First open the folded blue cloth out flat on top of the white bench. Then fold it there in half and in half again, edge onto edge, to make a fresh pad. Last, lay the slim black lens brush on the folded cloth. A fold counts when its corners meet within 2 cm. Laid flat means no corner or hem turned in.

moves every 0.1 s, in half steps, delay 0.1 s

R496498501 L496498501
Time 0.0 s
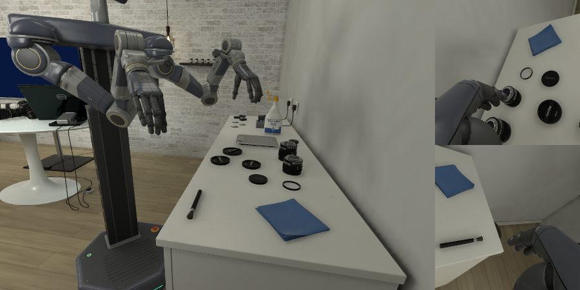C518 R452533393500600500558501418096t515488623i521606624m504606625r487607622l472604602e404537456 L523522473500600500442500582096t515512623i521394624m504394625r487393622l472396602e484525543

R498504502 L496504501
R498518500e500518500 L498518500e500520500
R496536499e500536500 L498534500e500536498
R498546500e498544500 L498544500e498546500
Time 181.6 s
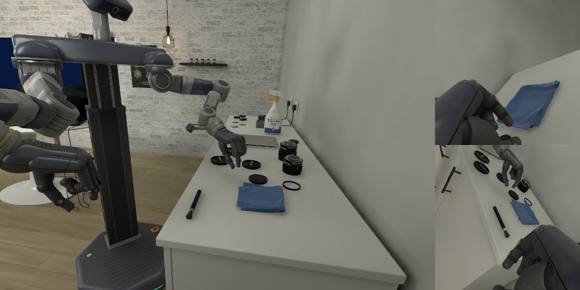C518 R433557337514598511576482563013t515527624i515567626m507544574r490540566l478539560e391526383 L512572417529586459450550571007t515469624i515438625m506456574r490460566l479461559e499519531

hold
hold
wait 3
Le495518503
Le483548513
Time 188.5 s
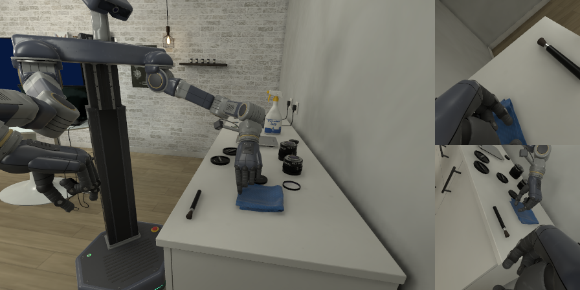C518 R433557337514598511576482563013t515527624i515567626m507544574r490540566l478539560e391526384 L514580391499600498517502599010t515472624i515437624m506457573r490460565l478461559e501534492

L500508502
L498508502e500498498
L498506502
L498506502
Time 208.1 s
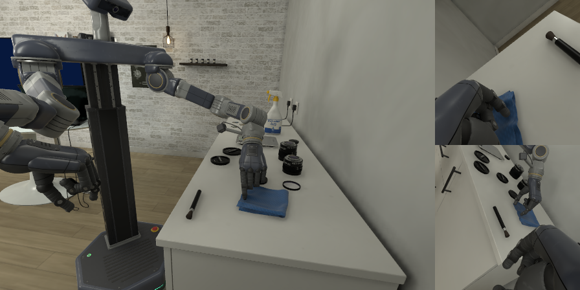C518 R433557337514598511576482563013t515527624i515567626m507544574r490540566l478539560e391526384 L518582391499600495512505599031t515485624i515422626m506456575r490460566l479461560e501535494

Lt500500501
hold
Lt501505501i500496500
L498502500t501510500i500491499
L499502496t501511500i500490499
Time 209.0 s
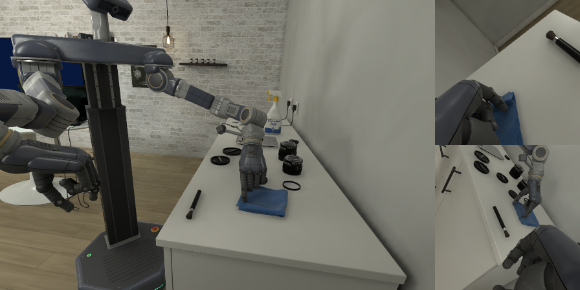C518 R433557337514598511576482563013t515527624i515567626m507544574r490540566l478539560e391526384 L518583390499600495512505599045t515494624i515413625m506456575r490460566l479461560e501534492

Lt500492501i500505500m500500499r500500499l500500499
Lt500485500i500511500m500500497r500500497l500500497
Lt501484500i501511500l501500497
Lt501489499m500500497r500500497
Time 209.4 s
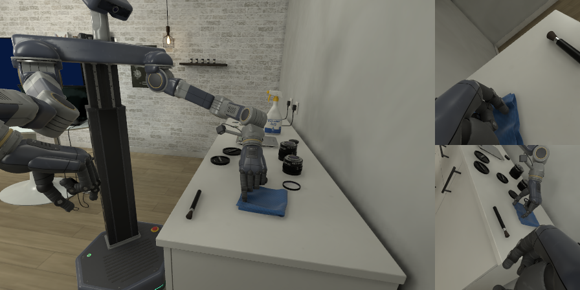C518 R433557337514598511576482563013t515527624i515567626m507544574r490540566l478539560e391526384 L518583390499600495512505599039t515492625i515419625m506456573r490460565l479461559e501534491

Lt500493500i500504500m500500497r500500497l501499498
Lm500500497l500500498
Lm500500497r500499498l500500498
Li500502500l500500499
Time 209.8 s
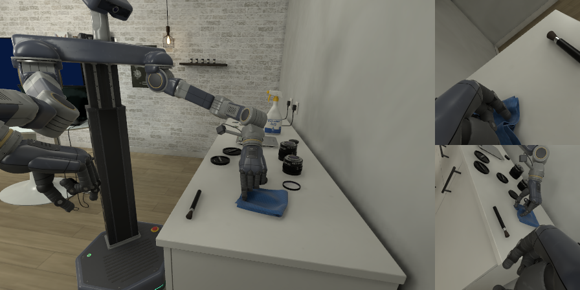C518 R433557337514598511576482563013t515527624i515567626m507544574r490540566l478539560e391526384 L518583389499600495512505599024t515480624i515427625m506456569r490460561l479460555e501534492

Lt500498500m500501500r500499500
Lm500500502r499500502l500500502
L498498502m500500503
Lr500500503l500500502
Lm500500502r500500502l500500502
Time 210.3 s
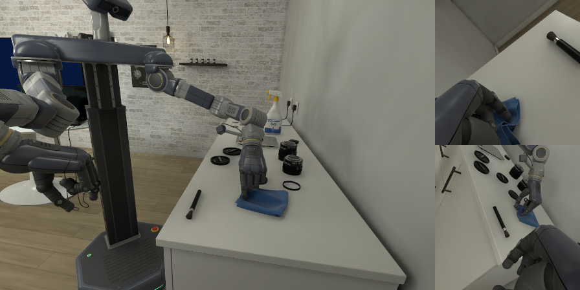C518 R433557337514598511576482563013t515527624i515567626m507544574r490540566l478539560e391526384 L518583389499600495512505599021t515479624i515428625m506456570r490459562l479460556e501534492

Lm500500502
Lr500500501
hold
Lt500501500i499499500m500500501
Lt500505500i499495500m500500501r500501501l501500501
Lt500510500i500489500m500500502r500500502
Lt500511500i500489500r500500502
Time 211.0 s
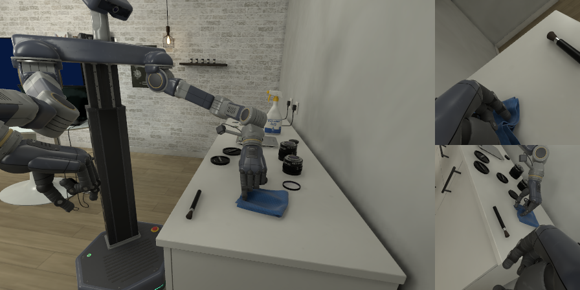C518 R433557337514598511576482563013t515527624i515567626m507544574r490540566l478539560e391526384 L518583389499600495512505599025t515480624i515425625m506456573r490460565l479460558e501535492

Lt500510500r500500501l500501501
Lt501508500
Lt501506500
hold
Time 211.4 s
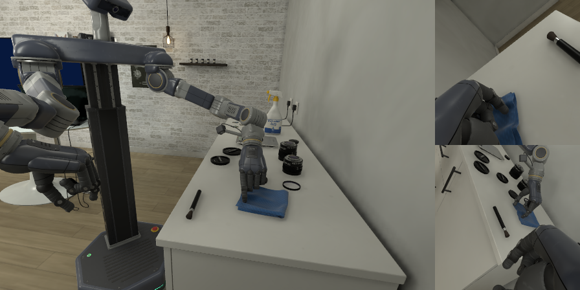C518 R433557337514598511576482563013t515527624i515567626m507544574r490540566l478539560e391526384 L518582389499600495512505599040t515492624i515416625m506456574r490460566l479461560e501534492

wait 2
Lt501500500
Lt500499500
hold
Lt500498500
hold
Lt500498500
Lt500498501
Lt500497501
hold
L498500500502500500500t500499500i500501500
L498504500506500499500t501496500i501506500m500500499r500500499l500499499
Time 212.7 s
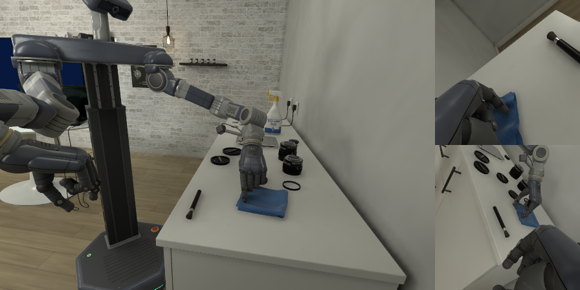C518 R433557337514598511576482563013t515527624i515567626m507544574r490540566l478539560e391526384 L518582390499600495512505599040t515491625i515416625m506456574r490460566l479461560e501534492

L498504500t501492499i501510499m500500497r500500497l501500497
Lt501491499i501510499
Lt500493499m500500497r500500497l501500497
L498502502500500500500t500496500i500504500m500500497r500500497l500500497
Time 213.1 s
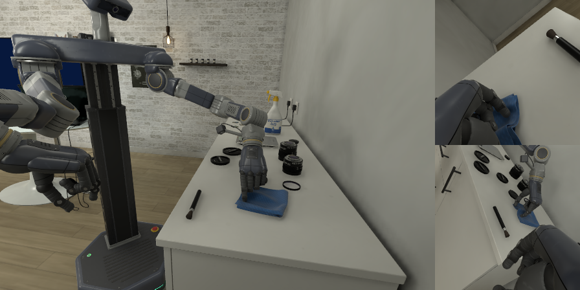C518 R433557337514598511576482563013t515527624i515567626m507544574r490540566l478539560e391526384 L518583389500600498512502599030t516485624i516425625m506456572r490460564l479461557e501533490

Lm500500497
Li500501500m500500497r500499498l500499499
L498502500t500501500i500499501m500500499r500499500
L496502497t499506500i499492501m500500502r500500502l500500502
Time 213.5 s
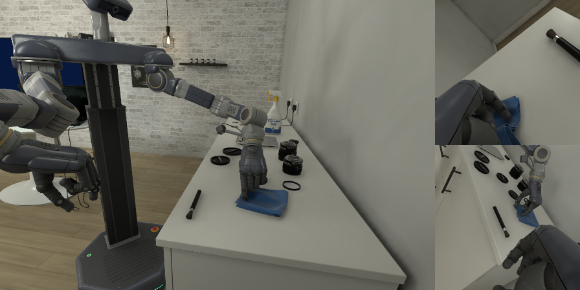C518 R433557337514598511576482563013t515527624i515567626m507544574r490540566l478539560e391526384 L518583389500600498512502599025t515482624i516428625m506456568r490460561l479461555e501533490

L497502495t499511500i499486501m500500506l500500503
L497502495t500512500i500484500m500500506l500500503
L496502497t500511500i500487500r500500502l500500503
L498502500t500508500i500491499
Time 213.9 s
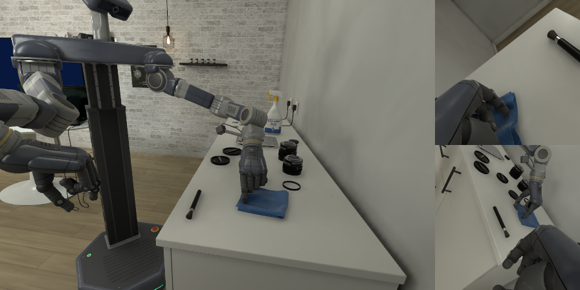C518 R433557337514598511576482563013t515527624i515567626m507544574r490540566l478539560e391526384 L518583388500600498512502599040t515491624i515416626m506457573r490460563l479460557e501533489

Lt501506500i500493499r500500502
Lr500500502
Li500498500
L498500502t500499500i500503501
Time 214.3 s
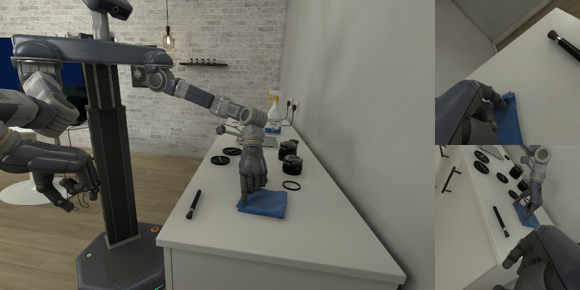C518 R433557337514598511576482563013t515527624i515567626m507544574r490540566l478539560e391526384 L518583388500600498512502599052t515498624i515407625m506456574r491460565l478461559e501533489

L498496502t500493500i500509501m500500499r500500499
L498484502t500487501i500515501m500500497r500500497l500500497
L498470502t501483500i501518500l501500497
L497462506i501512499m500500497r500500497e508478501
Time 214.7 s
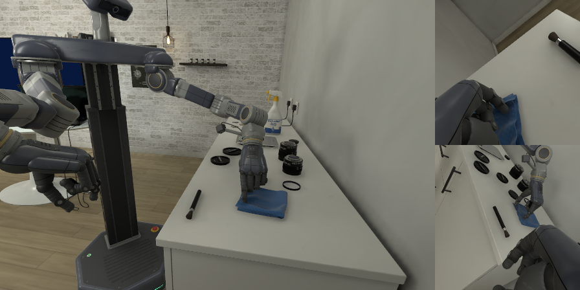C518 R433557337514598511576482563013t515527624i515567626m507544574r490540566l478539560e391526384 L518581388500600498512502599038t515490625i515418626m506456572r491460564l478461558e501533489

L498466512498498500500t500509499i500490499m500500503r500500502l500500502
L496476522492488499500t499513500i499485500m500500503l500500502
L496486532484478497500
L495494540480476498500r499500502l500500501
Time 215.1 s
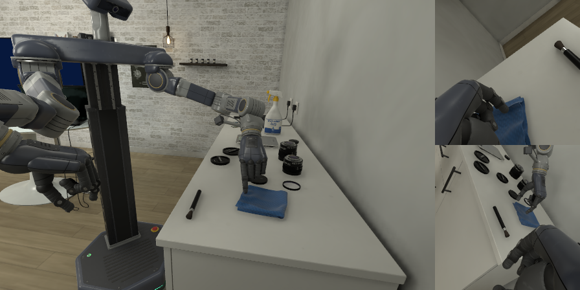C518 R433557337514598511576482563013t515527624i515567626m507544574r490540566l478539560e391526384 L517575391501600494505506600044t515493625i515413625m506456574r491460565l479461558e502530494

L492498543480476498500
L492500541480474498500
L492500541480474498500e477532567
L492498543480474496500
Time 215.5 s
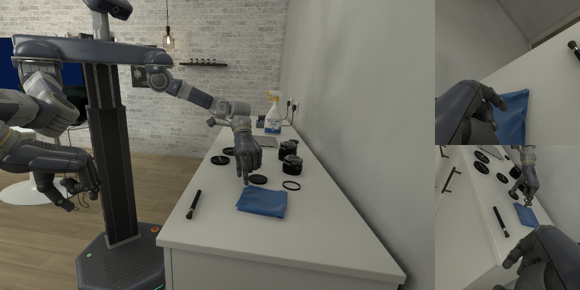C518 R433557337514598511576482563013t515527624i515567626m507544574r490540566l478539560e391526384 L517574400505598478486522597047t515496625i515411625m506456574r490460566l478461559e499538511

L492498541480476496500
L493500537482478499500
L494500529486482499500
L495498515
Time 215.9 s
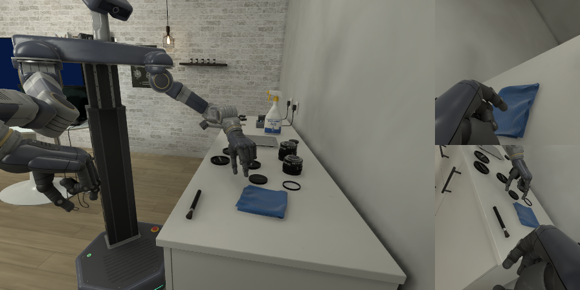C518 R433557337514598511576482563013t515527624i515567626m507544574r490540566l478539560e391526384 L516574408512593466469536588047t515496625i515411625m506456574r490460566l478461559e491547524

hold
hold
hold
L516502491504512501500
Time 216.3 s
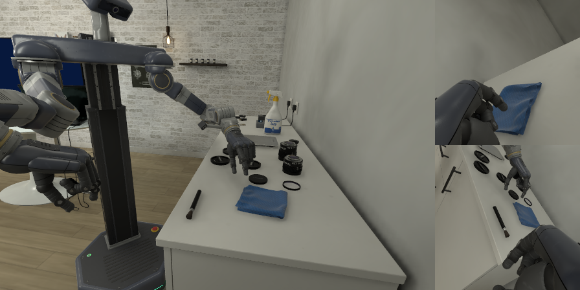C518 R433557337514598511576482563013t515527624i515567626m507544574r490540566l478539560e391526383 L516574409513593465468537587047t515496625i515411625m506456574r490460566l478461559e488550526

L536502480510524500500
L547498476512530500500
L550496473512532502500
L550496473512534502500
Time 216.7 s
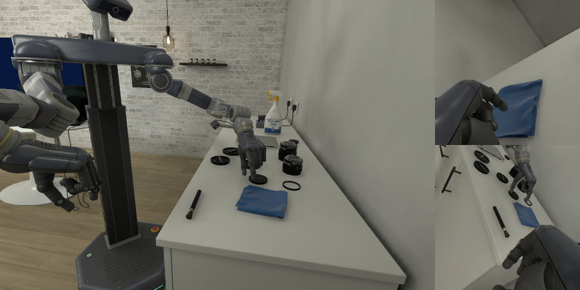C518 R433557337514598511576482563013t515527624i515567626m507544574r490540566l478539560e391526384 L524575405506595471484530594047t515496625i515411625m506456574r490460566l478461559e496540521

L546496472510534500500
L539498475510530500500
L532498480508526501500
L518498489504514501500e509478453
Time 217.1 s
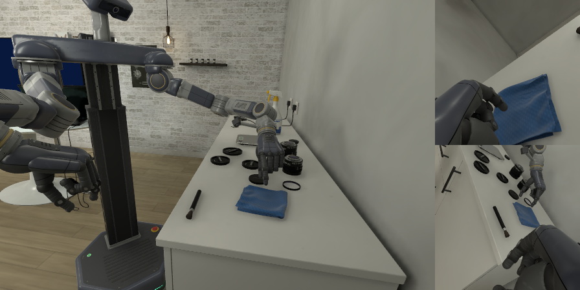C518 R433557337514598511576482563013t515527624i515567626m507544574r490540566l478539560e391526384 L534575399498598478507522597047t515496625i515411625m506456574r490460566l478461559e501535505

Le503490486
L500498502500500498500
hold
hold
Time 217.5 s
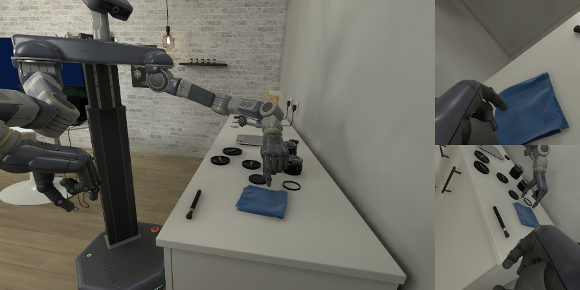C518 R433557337514598511576482563013t515527624i515567626m507544574r490540566l478539560e391526384 L536575398497598479511521597047t515496625i515411625m506456574r490460566l478461559e502532499

hold
L496498501t500502500i500498500
Lt500507500i500492500
Lt500512499i500487499
Lt500514498i500487498
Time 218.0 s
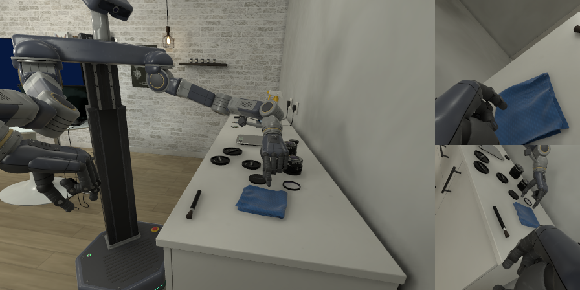C518 R433557337514598511576482563013t515527624i515567626m507544574r490540566l478539560e391526384 L535575398497598479511521597054t515500625i515405626m506456574r490460566l478461559e502532499

hold
hold
hold
Li501499500
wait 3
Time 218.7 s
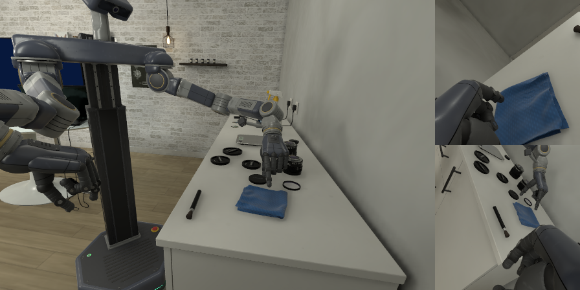C518 R433557337514598511576482563013t515527624i515567626m507544574r490540566l478539560e391526384 L535575398497598479511521597072t515512623i515394624m506456574r490460566l478461559e502532499

L482500497502486500500t500488502i499506502
L465500489504474503500t500484500i499512502
L456500488504468503500t501484496i500512501
L452500485504464503500t500488490i500511497
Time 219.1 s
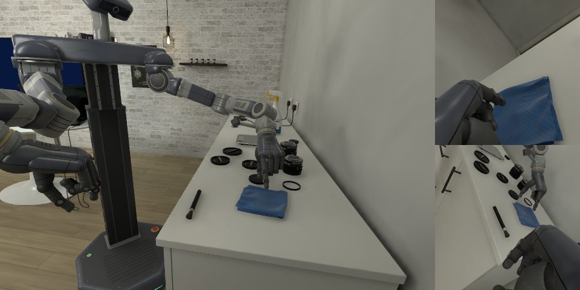C518 R433557337514598511576482563013t515527624i515567626m507544574r490540566l478539560e391526384 L531575396499598481498519598054t515499624i515403626m506456574r490460566l478461559e502532502

L452500485504462503500t501488484i500510491e511462504
L450500485506462503500t501489487i501513483e512460492
L450500485505462505500t501487491i501511485e507472483
L450500485503462505500t501489497i501510491
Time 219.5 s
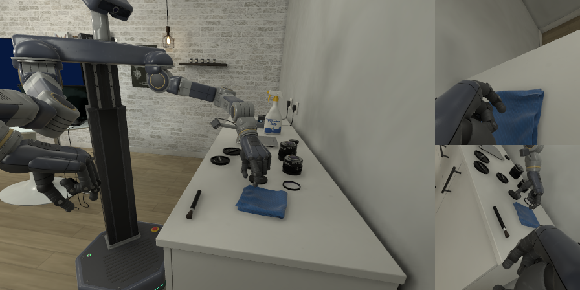C518 R433557337514598511576482563013t515527624i515567626m507544574r490540566l478539560e391526384 L520576393502599485470515594031t516484608i516420613m506456574r490460566l478461559e504525504

L452500485503462505500t500495499i501510498
L454502485506462503500t500499500i501505500
L454500483506462503500i501505500
L452500483504462503500
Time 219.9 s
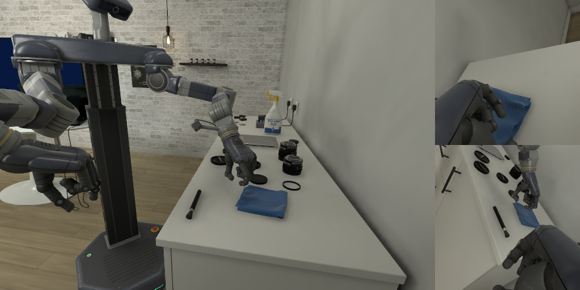C518 R433557337514598511576482563013t515527624i515567626m507544574r490540566l478539560e391526384 L510576390503599489444511582019t516477606i517430608m506456574r490460566l478461559e504524497

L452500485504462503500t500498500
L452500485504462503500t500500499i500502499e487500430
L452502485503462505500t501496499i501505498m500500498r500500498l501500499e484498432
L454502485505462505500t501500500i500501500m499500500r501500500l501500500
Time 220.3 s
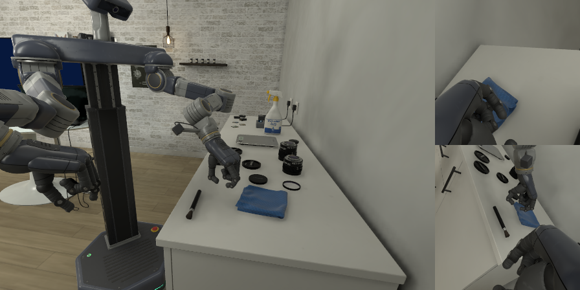C518 R433557337514598511576482563013t515527624i515567626m507544574r490540566l478539560e391526384 L500577386503600492423507563017t517476606i517433607m506456574r490460566l478461559e502526485

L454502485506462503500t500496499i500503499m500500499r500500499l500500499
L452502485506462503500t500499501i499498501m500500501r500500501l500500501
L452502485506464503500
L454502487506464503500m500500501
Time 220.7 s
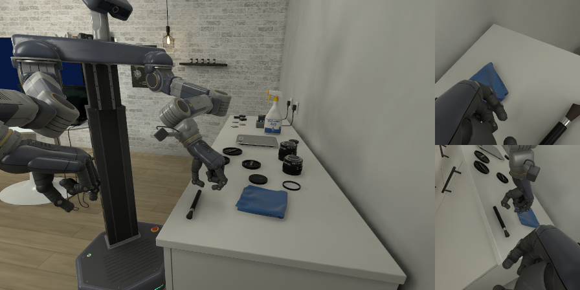C518 R433557337514598511576482563013t515527624i515567626m507544574r490540566l478539560e391526384 L490577383502600497407503538013t517473606i517434607m506456573r490460566l479461559e496527469

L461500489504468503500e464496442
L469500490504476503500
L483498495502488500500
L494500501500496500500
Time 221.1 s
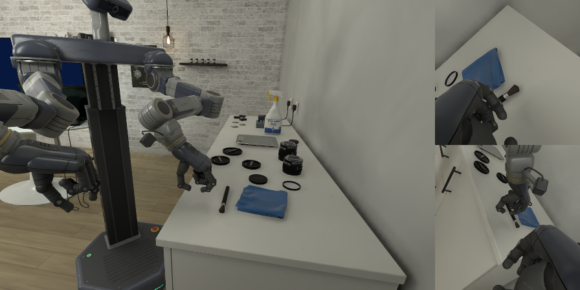C518 R432557337514598511576482563013t515527624i515567626m507544574r490540566l478539560e391526384 L482578380500600500402500517014t517473607i517433608m506456574r490460566l479461560e489527457

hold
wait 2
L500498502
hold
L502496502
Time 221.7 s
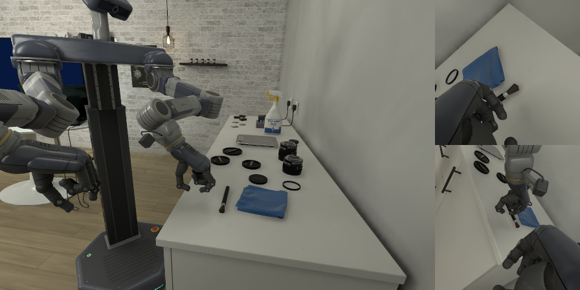C518 R432557337514598511576482563013t515527624i515567626m507544574r490540566l478539560e391526384 L482578380500600500401500517014t517473607i517433608m506456574r490460566l479461560e488527456

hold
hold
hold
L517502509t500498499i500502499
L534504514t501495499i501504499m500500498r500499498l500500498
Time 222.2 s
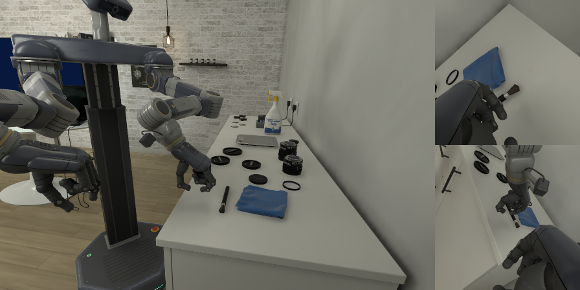C518 R433557337514598511576482563013t515527624i515567626m507544574r490540566l478539560e391526384 L482577380500600500401500517014t517473607i517433608m506456574r490460566l479461560e488527456

L549506521t500498499i500501500m500500501r500500499l500501500
L558506525t500497499i500502499m500500499r500500499l500500499
L560506526498500498500t500502501i500499501m500500501r500500501l500500501e524496535
L557506523
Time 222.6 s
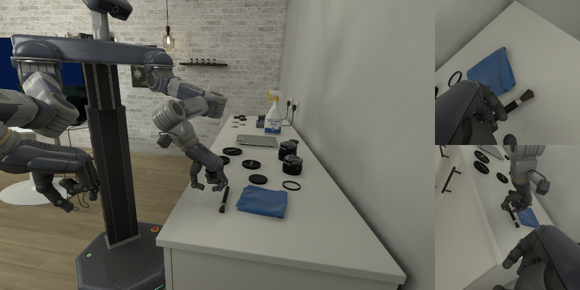C518 R433557337514598511576482563013t515527624i515567626m507544574r490540566l478539560e391526384 L492579384500600500401500517009t517470606i518435607m506457574r490460565l478461559e493528463

L545508519t500502501i500499501
L532514514
L517518509500500498500
L505522505
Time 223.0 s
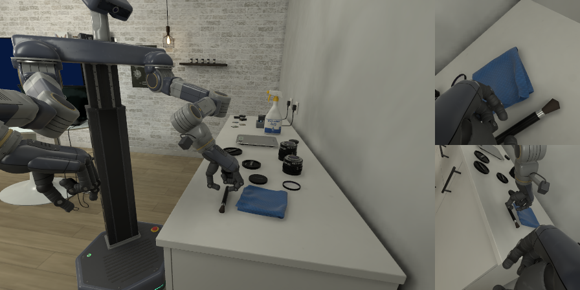C518 R433557337514598511576482563013t515527624i515567626m507544574r490540566l478539560e391526384 L503581388501600500401501517011t517472607i518434608m506457574r490460566l478461559e496528469

L500524502
L498522502
L498512502
hold
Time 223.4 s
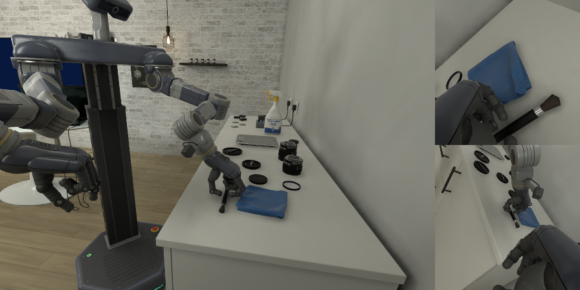C518 R433557337514598511576482563013t515527624i515567626m507544574r490540566l478539560e391526384 L504587388502600500401502517011t517472607i518434608m506457574r490460566l478461559e496531470

hold
Lt500496500i500504500
Lt500495500i500505500
Li500505500
Li501505500
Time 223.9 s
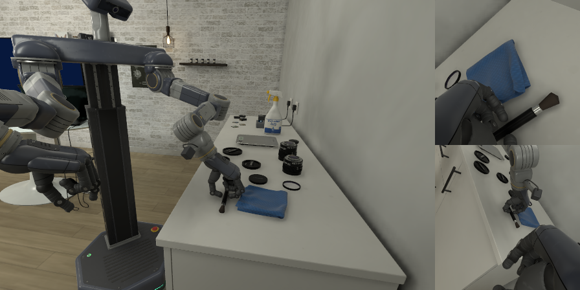C518 R433557337514598511576482563013t515527624i515567626m507544574r490540566l478539560e391526384 L504587388502600500401502517007t517469607i518437608m506457574r490460566l478461559e495531470

Lt500499500i501505500
Lt500498500i501505500
Lt500497500i500505500
Lt500500499i500502499
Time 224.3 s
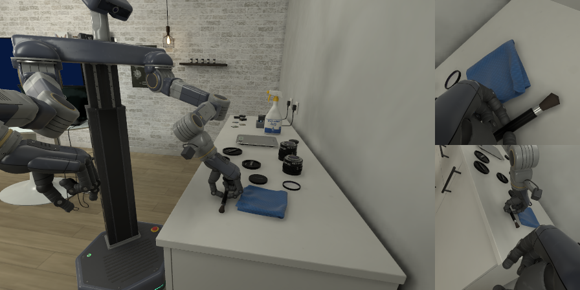C518 R433557337514598511576482563013t515527624i515567626m507544574r490540566l478539560e391526384 L504587388502600500401502517002t517466607i519443609m506457574r490460566l478461559e495531470

Lt500498497i500503497m500500497r500500497l501500498
Li501503497
Lt501495498i501504498m500500497r500500497l501499497
Lt501497499m500500497r500500497
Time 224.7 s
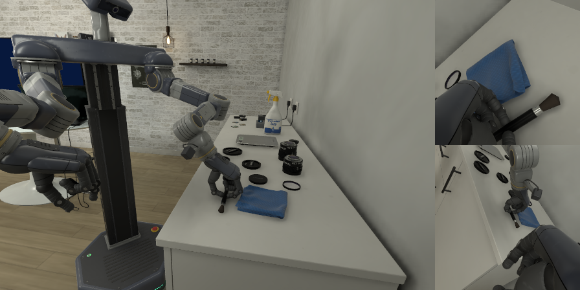C518 R433557337514598511576482563013t515527624i515567626m507544574r490540566l478539560e391526384 L504587388502600500401502517001t517466606i519443608m506457571r490460564l479461558e495531470

Lm500500497r500500497l500500498
Lt500497499m500500497r500500497l500500498
hold
L500496502m500500497r500499498l500499498
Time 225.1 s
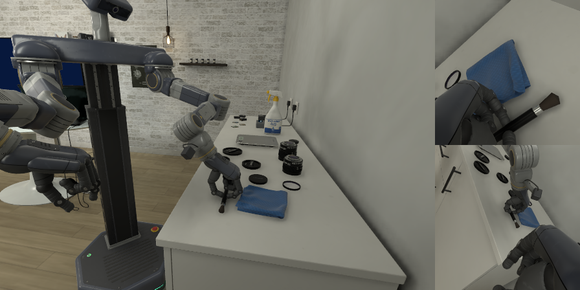C518 R433557337514598511576482563013t515527624i515567626m507544574r490540566l478539560e391526384 L504587388502600500401502517001t518466606i519443608m506456568r490460560l479460555e495531470

L500486502
L498474502
L498468502m500499499r500499498l500499498e503480494
L500468502
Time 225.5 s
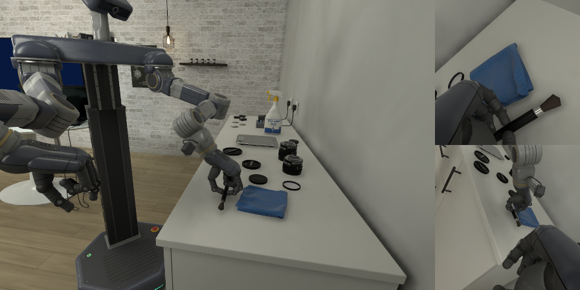C518 R433557337514598511576482563013t515527624i515567626m507544574r490540566l478539560e391526384 L504584388501600500401502517001t518466606i519443608m506456565r490459559l478459553e496530470

L504470501
L508474500500502500500
L514478501500514500500
L518486501500526500500
